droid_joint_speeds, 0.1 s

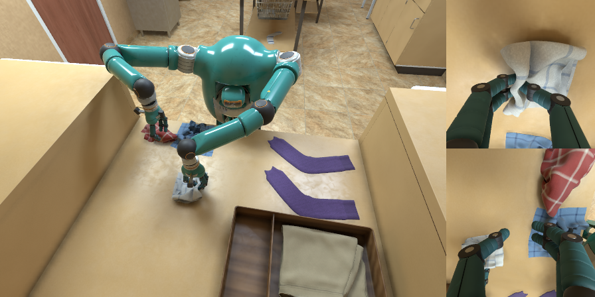R joints 103 88 -77 122 105 -86 -124, 394 -273 154, 0 0 -100, -100 -1 0, 36, tips 0 -27 146, 12 26 147, -12 26 147. L joints 106 12 -81 47 -85 84 -27, 554 -73 42, 0 1 -100, 11 -99 -1, 0, tips 0 5 141, 12 -8 145, -12 -8 144. Torso joints 459. Base. Camera 1015 179 878, -62 -17 -77, -21 98 -5

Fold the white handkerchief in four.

[0.00, 0.00, 0.00, 0.01, 0.00, 0.00, 0.00, 0.71, 0.000, 0.000, 0.000, 0.000, 0.000, 0.000, 0.000, 0.000, 0.000, 0.08, 0.06, 0.03, 0.10, 0.02, 0.03, 0.07, 1.00, 0.000, 0.000, 0.000, 0.000, 0.000, 0.000, 0.000, 0.000, 0.000, 0.000, 0.000, 0.000, 0.00]
